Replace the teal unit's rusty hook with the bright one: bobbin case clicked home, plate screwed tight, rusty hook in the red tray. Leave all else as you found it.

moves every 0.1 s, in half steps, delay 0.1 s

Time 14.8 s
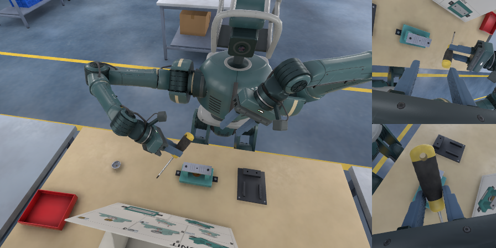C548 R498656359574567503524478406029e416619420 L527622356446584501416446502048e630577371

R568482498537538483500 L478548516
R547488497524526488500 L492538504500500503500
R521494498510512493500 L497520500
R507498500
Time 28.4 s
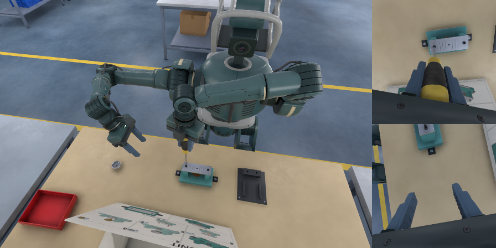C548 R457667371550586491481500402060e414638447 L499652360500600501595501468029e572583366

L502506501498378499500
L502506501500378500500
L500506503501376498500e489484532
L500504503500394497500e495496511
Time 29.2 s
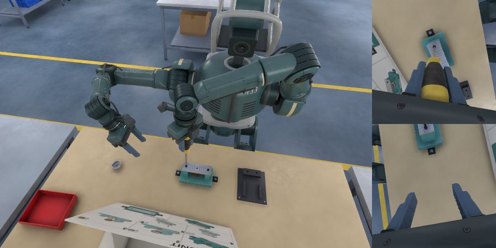C548 R456667371550586491481500402060e414638447 L499651361500600500585500553029e572581369

L498500499500614500500
L498500499500616500500
L497500500502616501500
L497500500500614503500
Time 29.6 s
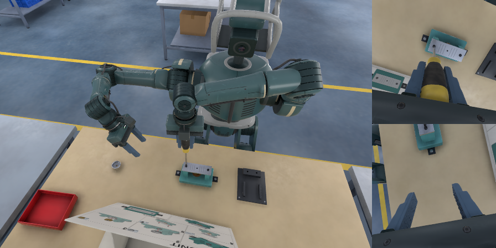C548 R457667370550586491481500402060e414638447 L499651360500600500596500472029e573588361

L497500500500614503500
L499500502500616500500
L499500502500616500500
L499500502500614500500e497524483
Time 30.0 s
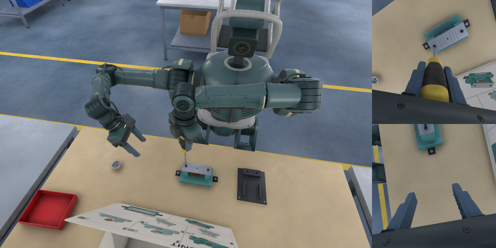C548 R457667370550586491481500402060e414638447 L498651360500600500543500410029e573594355

L500500503502616501500
L500500503502616501500e501518488
L500500503500616503500
L500500503499616502500
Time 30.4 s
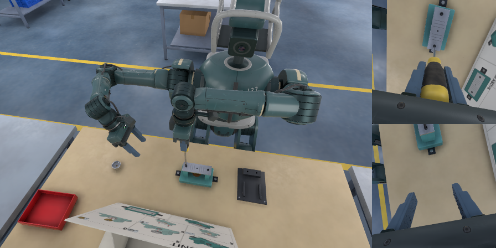C548 R457667370550586491481500402060e414638447 L498651361500600501460500408029e573599352

L502500501500616500500
L502500501500614500500e497520490
L502500501500614500500
L504500501500616500500
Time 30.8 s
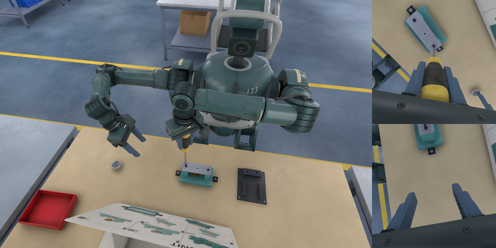C548 R456667370550586491481500402060e414639447 L499651361500600500405500469029e572604350

L503500500502616501500
L503502500502616501500
L501502498500616500500
L501502498500608500500
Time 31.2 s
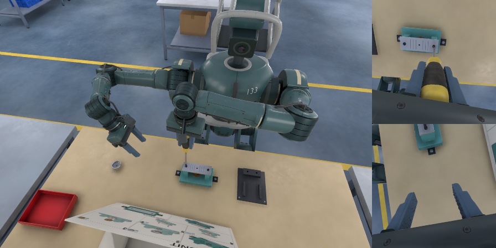C548 R457667370550586491481500402060e414638447 L499651361500600501414499551029e572610347

L501502498500570500500
hold
hold
L499498502500500500500
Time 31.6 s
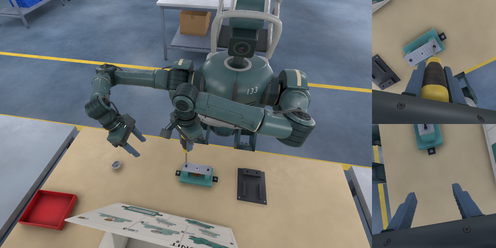C548 R457667370550586491481500402060e414638447 L499651361500600500442500581029e571611347

hold
L500500500500496500500
L502504501500480500500e504492501
L500508503500460500500
L498508503500426500500
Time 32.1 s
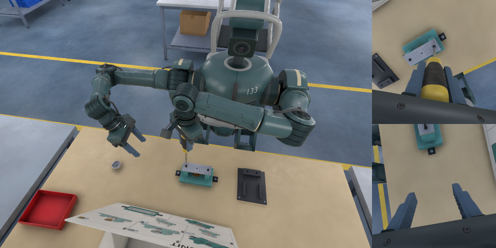C548 R457667370550586491481500402060e414638447 L499652361500600500434500575029e572610347

L498506503500396500500
L496504502500382500500
L497504500500378500500
L497504500502378501500e505474511
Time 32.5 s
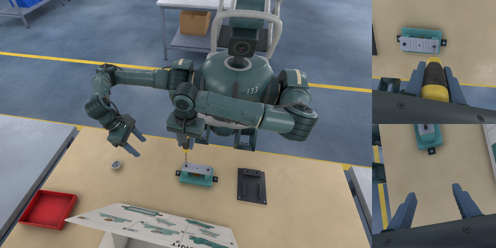C548 R457667371550586491481500402060e414638447 L499652361500600499401500510029e572606349

L497504500502378501500
L496504499500378500500
L496504499500376500500
L497504498500378500500
